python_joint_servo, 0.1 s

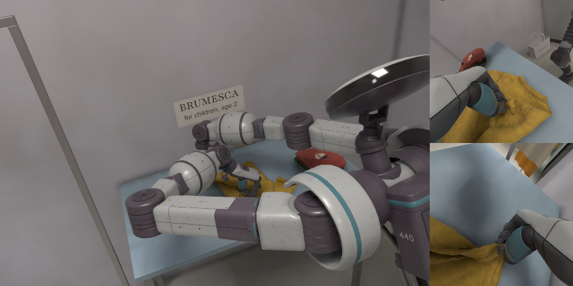R joints 110 -13 -95 27 103 -71 -55, 864 211 26, 1 -35 -94, -2 94 -35, 0, tips 22 51 149, 30 68 153, 6 68 151. L joints 109 50 -96 105 111 -55 -57, 630 107 40, -1 1 -100, 20 98 1, 0, tips 21 -47 154, 29 -63 155, 6 -61 154. Torso joints 420. Base. Camera -385 609 1030, 80 -30 -53, -42 -90 -13
right.servo_j([1.915, -0.219, -1.662, 0.470, 1.794, -1.234, -0.957])
right.gripper.move(0.000)
right.move_thumb(0.022, 0.051, 0.149)
right.move_index(0.030, 0.068, 0.153)
right.move_middle(0.006, 0.068, 0.151)
left.servo_j([1.899, 0.864, -1.682, 1.825, 1.941, -0.966, -1.001])
left.gripper.move(0.000)
left.move_thumb(0.021, -0.047, 0.154)
left.move_index(0.029, -0.063, 0.155)
left.move_middle(0.006, -0.061, 0.154)
torso.move(0.420)
base.move(0.000, 0.000, 0.000)

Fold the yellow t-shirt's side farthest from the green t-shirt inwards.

right.servo_j([1.920, -0.227, -1.676, 0.468, 1.780, -1.242, -0.944])
right.move_thumb(0.025, 0.071, 0.141)
right.move_index(0.029, 0.051, 0.146)
right.move_middle(0.007, 0.065, 0.150)
left.move_thumb(0.025, -0.084, 0.138)
left.move_index(0.029, -0.039, 0.144)
left.move_middle(0.007, -0.052, 0.149)
